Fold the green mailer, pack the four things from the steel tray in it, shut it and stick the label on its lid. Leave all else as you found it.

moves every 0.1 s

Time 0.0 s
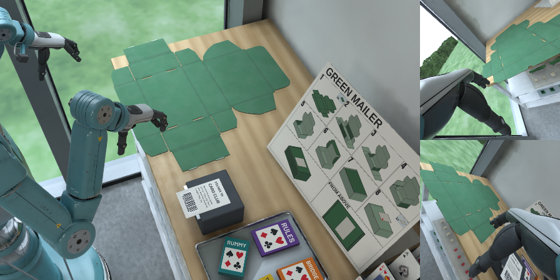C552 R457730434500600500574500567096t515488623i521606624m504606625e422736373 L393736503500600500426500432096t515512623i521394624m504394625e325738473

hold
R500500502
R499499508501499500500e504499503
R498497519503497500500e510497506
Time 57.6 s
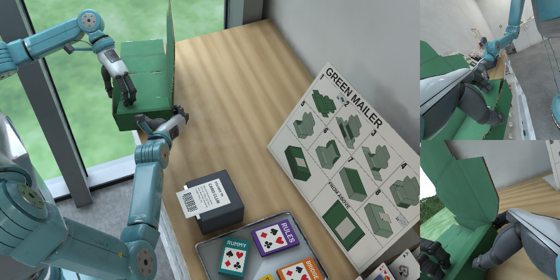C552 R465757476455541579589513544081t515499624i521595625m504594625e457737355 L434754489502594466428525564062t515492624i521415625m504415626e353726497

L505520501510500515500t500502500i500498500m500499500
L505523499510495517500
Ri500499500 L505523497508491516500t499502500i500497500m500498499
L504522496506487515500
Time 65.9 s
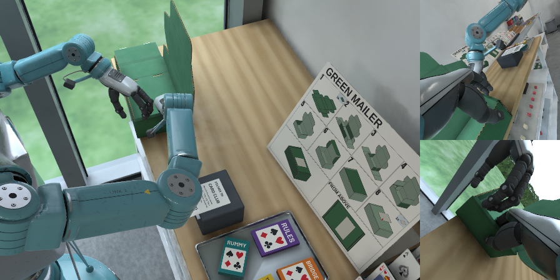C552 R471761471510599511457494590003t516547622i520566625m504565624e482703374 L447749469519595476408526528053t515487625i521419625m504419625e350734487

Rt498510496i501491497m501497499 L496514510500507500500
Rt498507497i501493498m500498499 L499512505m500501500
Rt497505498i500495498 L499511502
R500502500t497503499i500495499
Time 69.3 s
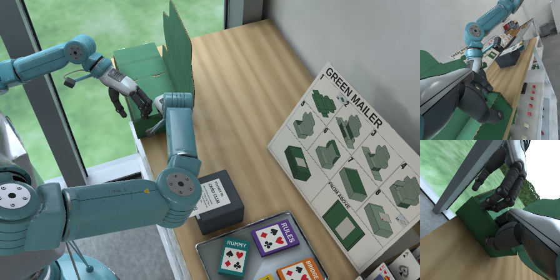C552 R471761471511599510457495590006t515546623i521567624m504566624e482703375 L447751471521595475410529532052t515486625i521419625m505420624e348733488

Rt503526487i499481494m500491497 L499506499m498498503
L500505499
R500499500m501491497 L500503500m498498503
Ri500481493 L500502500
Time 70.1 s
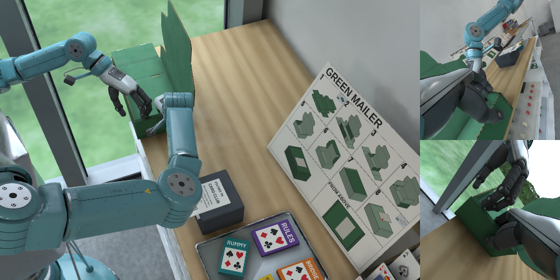C552 R471761471511599510457495590003t515547623i522566624m505565624e482703375 L447749471518595475409526532053t515486625i521419625m503418627e349733489

R500499500 L500496500m501500499
L500497500m501502498
hold
Lt500501500
hold
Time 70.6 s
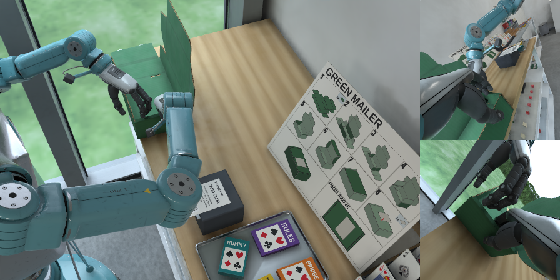C552 R471760471511599510457495590003t515547623i522566624m505565624e482703375 L447748471518595475409526532052t515487625i521419625m504420625e349732490

Rt502522489i498483494m500492497 L500502500
Rt502516493i498488496m500494498 L500507500
Rt501512495i499490497m499495498 L500512500
Rt501509497i500492498m500496499 L500513500
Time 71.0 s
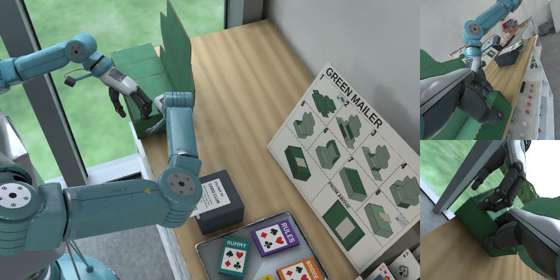C552 R471761471511599510457496590004t515546623i521566624m504565624e482703375 L447751471519595475409526532053t515487625i521419625m504420625e349733489

Rt501507497i500494498m500497498 L500511500
Rt501506498i500495499m500498499 L500509500
Rt501506498i499496499
Rt501505498 L499508500i499503501
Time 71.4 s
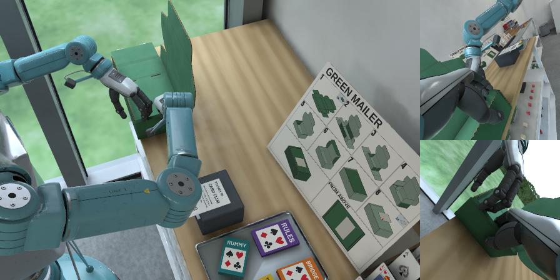C552 R471761471511599510457495590006t515545624i521566625m504565624e482703375 L447752471520595475409528532053t515487625i522418625m504421625e348733488

Ri500497499m500499500 Lm500498501
Li499504501
Lm501498501
Rt501508497i500496499m500498499 Li499505500
Rt502518493i499489497m500494498 L500506499i498505500m501498500
R500499501t504528485i499482493m501491496 L500504499
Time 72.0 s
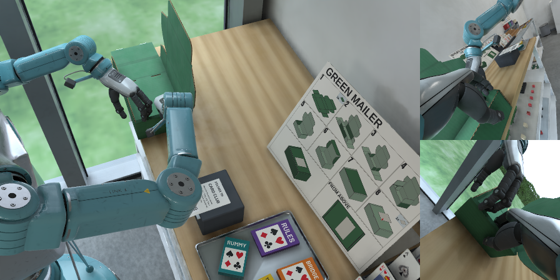C552 R471761471511599510457495590005t515545623i521566624m504565624e482703375 L447752471521595475409528532053t515487625i522418626m504420625e348733488

Rt504528485 L500502499i498506500
Ri499482493m501491496 L499501499m501497501
R500498500 L499499500m501496501
L500498500i499506499
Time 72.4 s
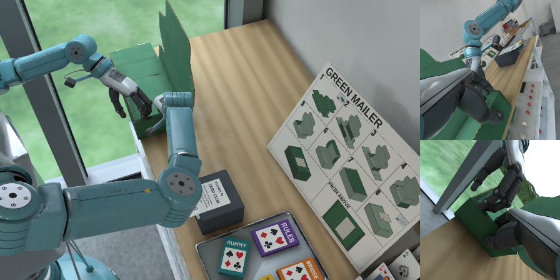C552 R471760471511599510457495590003t515546623i521565624m505564624e482703375 L447751471519595475409527532052t515487625i521419626m504421625e348733489

L500496500m501495501
L500495500
L500495500m500495500
R500499500 L500496500
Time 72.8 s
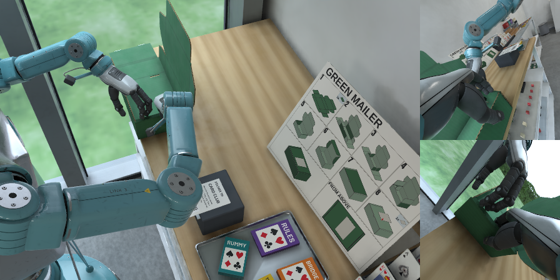C552 R471760471511599510457495590003t515546623i521565624m505564624e482703375 L447749471518595476409526532052t515487625i520424625m505417626e349733489

Li500498500m500500499
L500499500i501496501m500503500
hold
Li501497500
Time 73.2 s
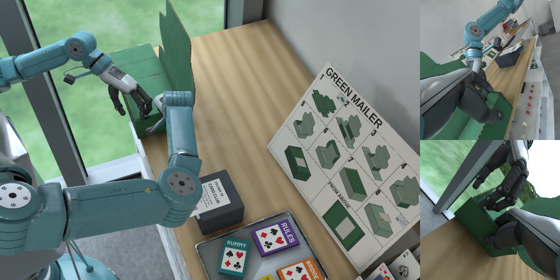C552 R471760471511599510457495590003t515547623i521565624m505564624e482703375 L447749471518595476409526532053t515487625i521421625m505418625e349732490

hold
hold
hold
L501500499
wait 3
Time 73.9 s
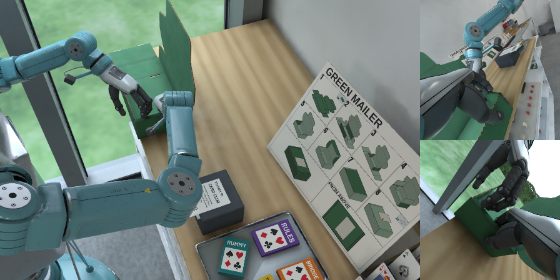C552 R471760471511599510457495590003t515547623i521565624m505564624e482703375 L447749471518595475409526532053t515487625i521420625m505419626e349732489

Rt503520491i500486496m500493498 L499506500
Rt502515494i500489497m499495498 L499512500
Rt501511496i500492498m499496499 L500513500
Rt501509496i500494498m500497499 L500511500e499505494
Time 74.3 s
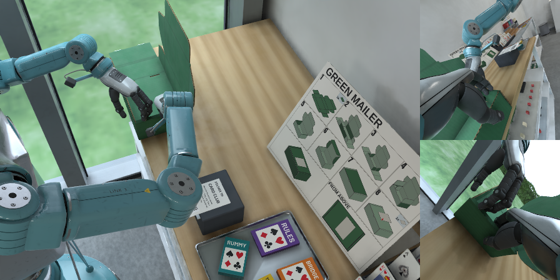C552 R471760471511599510457496590004t515545624i521565625m504564624e482703375 L447751471519595475409527532053t515487625i522418625m504420625e349733489

Rt501508497i500495498m500498499
Rt501507497i500496499 Li499503501
Rt501506498i500497499 L499507499i498504501m500499500
Rm500499499 Li498505501
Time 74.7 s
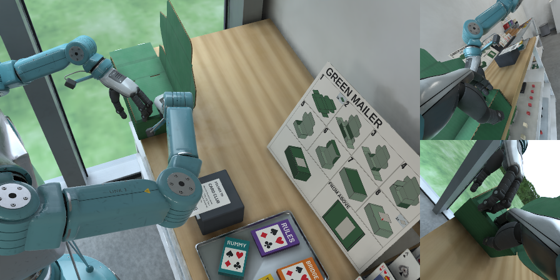C552 R471760471511599510457496590006t515544624i521566624m503565624e482703375 L447752471520595475409528532054t515487625i522417625m504420625e348734488

Rt501506498
Ri500498500m500499500 Li498506500
Rt501505499m500499500
Rt500502500i500499500 Li499506500m500498501
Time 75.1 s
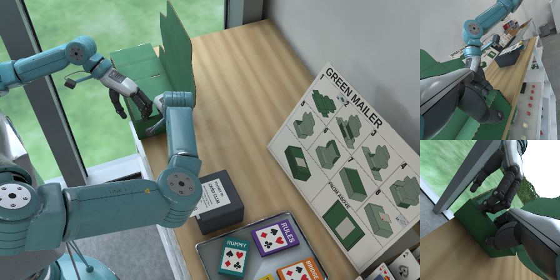C552 R471760471511599510457495590007t515544624i521566625m503565624e482703375 L447752471521595475409528532053t515487625i521417626m504421625e348734487

Rt500499500i500500499m500500499 Li499507500
Ri500501500m500501500 Lm500497501
Rt500499499i500502500m500502500
Rt500498499i500503500m500503500 Li499508500
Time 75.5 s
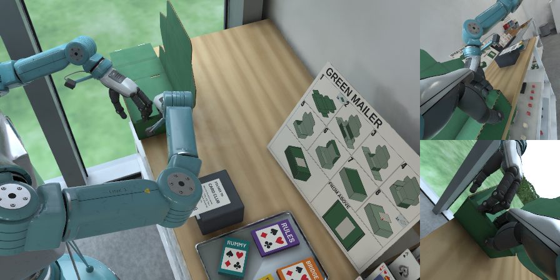C552 R471760471511599510457495590010t514542624i521567625m503566624e482703375 L447752471521595475409528532053t515487625i521417626m504421625e348734487

Rt500496500i500504500m500504500
Ri500502500m500502500 Li499509499m501496500
Rt500492500
Rt501489501i500499501m501498501 Li499510499
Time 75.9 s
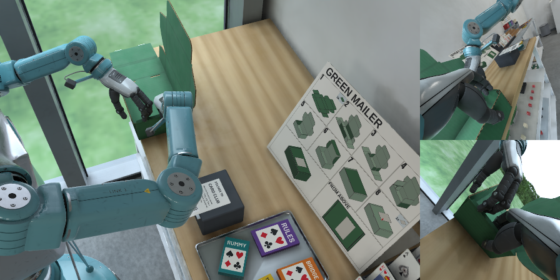C552 R471760471511599510457495590018t514537624i521570625m503569624e482703375 L447752471521595475409528532053t515487625i521417625m504421625e348734487

Rt501489500i500500501m501499501 Lm501496501
Rt501488500i500504500m501504500
Ri500503500m500503500 Li498511499m501495501
Ri500501500
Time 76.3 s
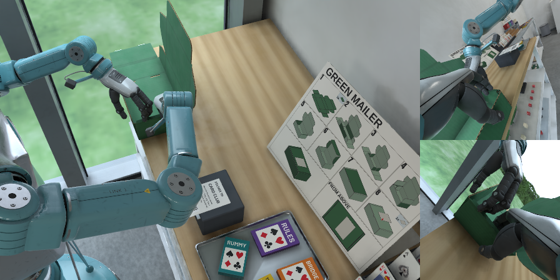C552 R471760471511599510457495590033t515524624i521573625m504571625e482703375 L447752471521595475409528532053t515487625i522417625m504421625e348734487

L499505500i498512499
L499494500
L499483500
L500483499i498511499m501493502
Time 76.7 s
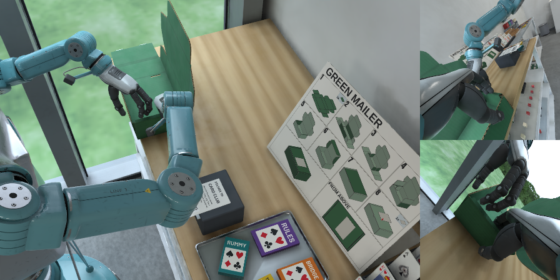C552 R471760471511599510457495590034t515523624i521572625m504571625e482703375 L447748471519595475409526532050t515487625i520428624m505416626e349733489

L500492500i500497501m500501500
Li501492501m499503500
Li502491501m499504499
Rt500503500i500497500m500498500 L500499501i501494500
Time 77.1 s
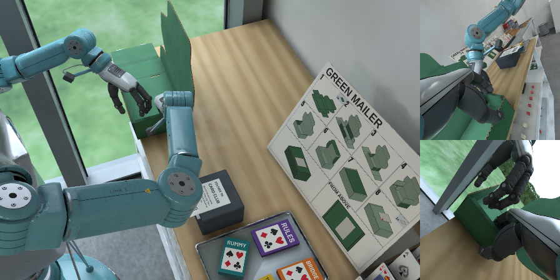C552 R471760471511599510457495590033t515523624i521571625m504571625e482703375 L447747471518595475409526532052t515487625i521421625m504419626e350733490

R499502501500502500500t500505500i500495500m500496500 L498496509498501502500
R498503502500504500500t500508500i500492500m500493500 L495493518496501505500t500501500i500498500m500499500
R498504503500505500500t500504500i500495500m500491500 L493492523496502507500m500499500
R498504502500505500500t500503500i500495500m500496500 L493492523496502507500i500499500
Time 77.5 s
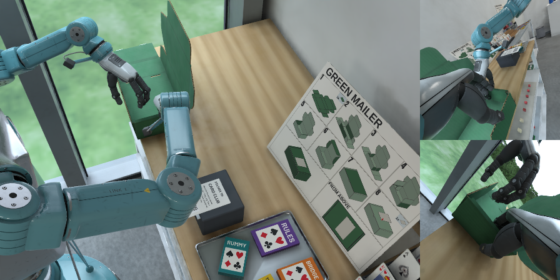C552 R471761472511599509462495593020t515529624i521564625m504563625e482703375 L444744478511595471408521533054t515488625i521419625m504418625e351729493

R498504502500504500500t500503500i500495500m500495500 L493492522496502506500t500501500i500499500m500499500
R500503500500503500500i500495500m500495500 L494492521496501506500
R506502491500498500500t500504500i500494500 L498493513496495506500
R512501481500493500500t500504500i500494500m500498500 L501494504495489505500
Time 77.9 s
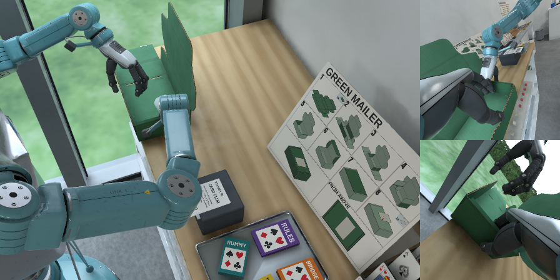C552 R471762471511599509464496593013t515532624i521560626m504559625e482704374 L442741485504594465406515530055t515488625i521418625m504418625e353725498

R516500475500490500500t500504500i500494500m500501500 L502496498495486505500
R516500475500489500500t500504500i500499499m500502500 L502496498495485505500
R516500476500489500500t500506498i499495498m500498499e508496481 L503496498494485505500
R516500476500489501500t501518493i499487494m500493497e506496482 L503496498494486505500
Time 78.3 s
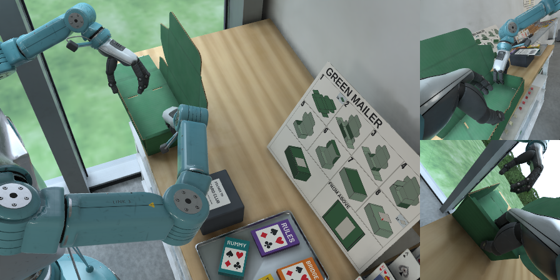C552 R478762459510599511449495586007t516536624i521557626m504559625e485703365 L443739484505591458401509506056t515488625i521418625m504418625e352726497

R516500475500489501500t503527487i498478490m501489495 L503496498495486505500
R516500475500489500500t503529486i498477489m501490496 L503496498495486505500
R516500475500489500500i497477489 L502497498494486504500
R515500478500490500500 L502496498495486504500
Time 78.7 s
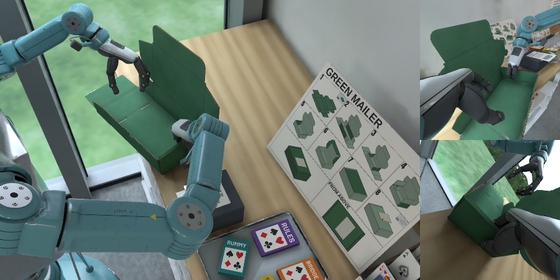C552 R485762449507599513436494576003t515537623i523554625m505556624e487703358 L444737483509587452401501485056t515488625i521418625m504418625e352727496

R509500486499494500500i496479490 L502497499497491503500
R503500495499497500500t504529486m500490495
R500500500
hold
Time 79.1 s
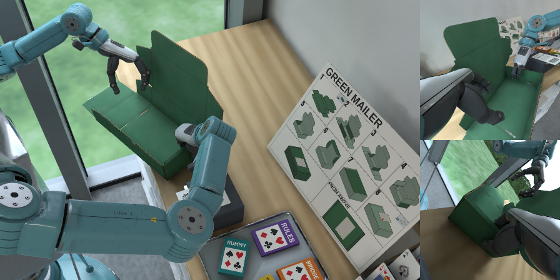C552 R487762446507599513432495573003t515537623i521555625m505556624e487703356 L445736483509587451402499480056t515488625i521418625m504418625e352727495

B500499500
B502491502
B505478506
B507469508
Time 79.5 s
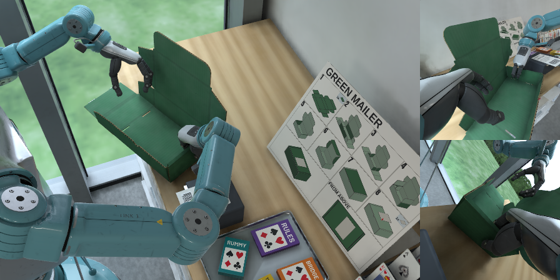C552 R490762444507599513431495573003t515537623i521555625m505556624e490703355 L448736480510587451402499479056t515488625i521418625m504418625e354727492

B506471507
B503484504
Rt506529486
hold
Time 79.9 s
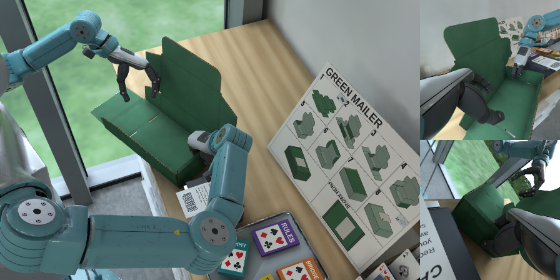C552 R495762441506599513431495572003t515537623i521555625m505556624e497703351 L452736476511587451403499478056t515488625i521418625m504418625e359727487

hold
hold
hold
hold
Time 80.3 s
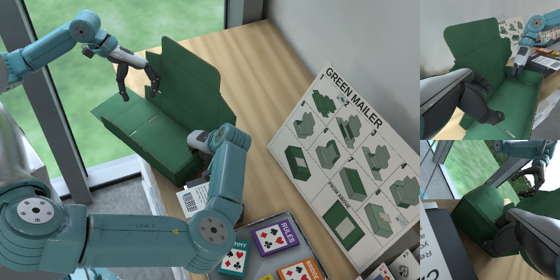C552 R494762441506599513431495572003t515537623i521555625m505556624e497703351 L452736476510587451403499478056t515488625i521418625m504418625e359727487

hold
hold
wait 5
R500500500500504500500
R500500500500507500500
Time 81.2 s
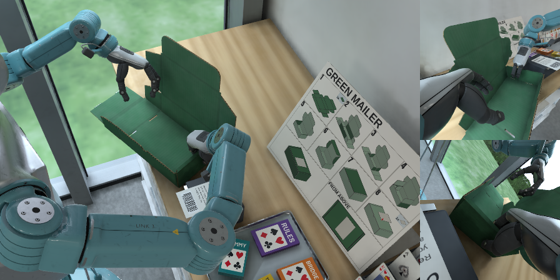C552 R494762441507599513433495574003t515537623i521554625m505556624e497703350 L452736476510587451403499478056t515488625i521418625m504418625e359727487

R499500500500509500500
R499500500500509500500
R500500500500509500500t507529486i498480490m499489495
R500500500500508500500
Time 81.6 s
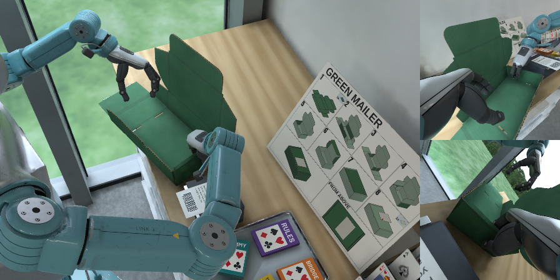C552 R494762441509599512443495582004t515537624i522554625m504556624e497703348 L452736476510587451403499478056t515488625i521418625m504418625e359727487

R500500501500505500500
hold
hold
hold
Rt504516495i499490496m501495498 L496503512496496499500
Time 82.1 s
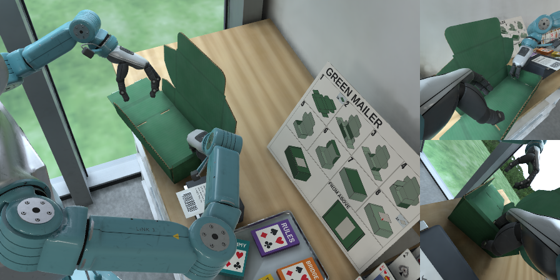C552 R494762441509599512446495584003t515537624i522554625m503556624e497703347 L452736476510587451403499478056t515488625i521418625m504418625e359727487

Rt500501500i500499500m500499500 L492506523493493497500
Rt500499500i500501500m500501500 L490508528491492496500
R499496500t500501500i500500499m499500500 L490507528491492496500
R500477500500499500500t500501499i500500499m500501499 L491507528491491497500
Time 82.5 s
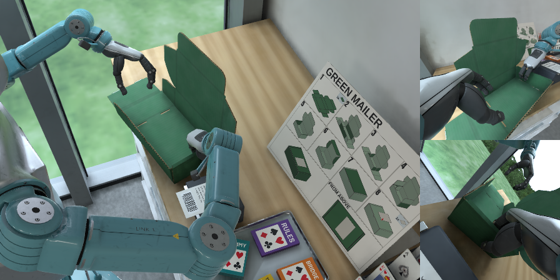C552 R494761441509599512446495584007t515534624i522556625m503557625e497702347 L449739487520580443406501467056t515488625i521418625m504418625e352728486

R500457500 L491509527491491497500
R497451501500502501500t501495499i500507500m500506499e509476498 L493511525491492496500
R493459505499507502500t501497500m500505500 L495513524492492496500
R487477511497517504500t501491500i499512500m501511501 L498516522492493496500
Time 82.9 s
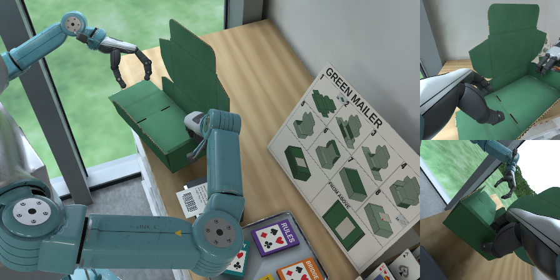C552 R493743442508599511449495586015t515531624i522561625m503561624e501694346 L446743497532570436410501456056t515488625i521418625m504418625e348730484

R481494517495526506500t500496500i499505500m501505501 L501520521493494496500
R479504520494531507500t500492501i499508501m501508501 L503522519493494496500
R480510519495531506500t500497500i500502500m500502500 L503522519493494496500
R483522516497526504500t500492500i500507500m500507500 L503522519493494496500
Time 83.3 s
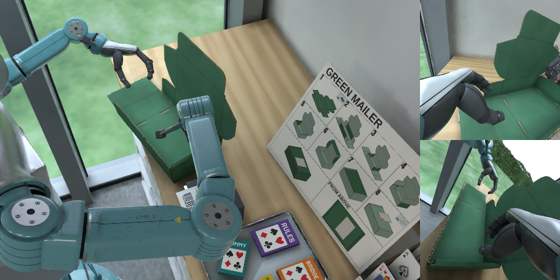C552 R485744449502600501488499599030t515524624i521569626m504570625e500694354 L447751506542560432414500448056t515488625i521418625m504418625e351732482

R487534512499521503500t500498500i500502500m500502500 L504522518493494496500
R492543509500516501500t500493500i500507500m500507500 L507521516494494496500
R494545506500512500500t500490500i500510500m500510500 L510518514495495496500
R497540503500507500500t500485500i500515500m500515500 L517512508497497498500
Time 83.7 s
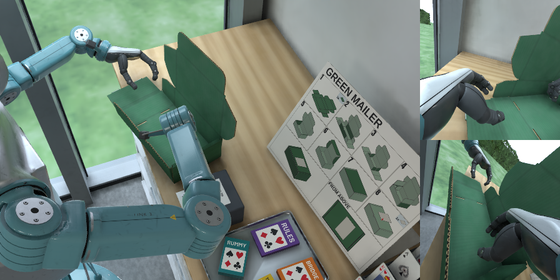C552 R480760453500600499513501599043t515518624i521576625m504576625e494704359 L450760513551551430419500441056t515488625i521418625m504418625e358733480

R499531501t500482500i500517500m500518500 L522506503
R500517500t500481500i500517500m500518500e497505501 L516502501
R500508499t500483500i500516500m500517500 L506501500
Ri500516499m500517499 L501501501500500500500
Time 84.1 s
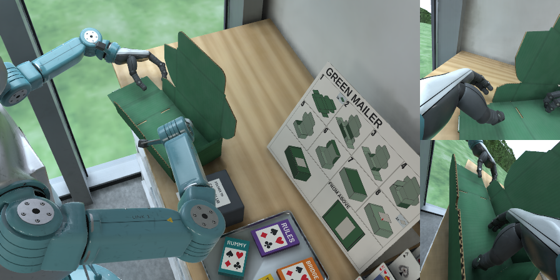C552 R480767454500600501515499599083t515496625i521596626m504593625e493707359 L457761513551550430419500441056t515488625i521418625m504418625e364732481

Rt500494499i500510498m500517499
Rt500496499i500503499m500517499
R500506498m500513500
Rm500509500
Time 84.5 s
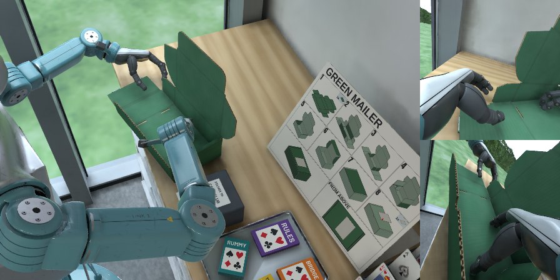C552 R480767454500600501515499599096t515491624i521604624m504609624e492708359 L457761513551550430419500441056t515488625i521418625m504418625e364732481

Rt501497499i500499501m500504501 L500501501
Rm500501501 L500501502
Rm500498501
Rm500497501
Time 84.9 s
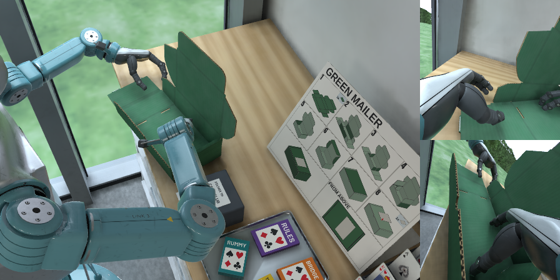C552 R480767454500600501515499599096t515490624i521604625m504612624e492708359 L457761514551550430419500441056t515488625i521418625m504418625e364731481

Rm500495501
Rm500494501
Rt501500500m500493502 L506500493
Rm500491502 L516499480500501500500
R500506497t501501500m500490502 L512498471
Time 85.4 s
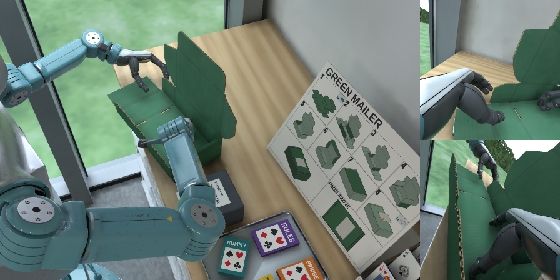C552 R480767454500600502515498599096t515489623i521603625m504611624e492708359 L459761510551550430419500441056t515488625i521418625m504418625e365732480

Rm500489502 L493497470
Rt501502500m500488502 L481497470
Rt501503500m500487502 L483497467500498500500
Rt501504500m499488502 L494498464499495500500
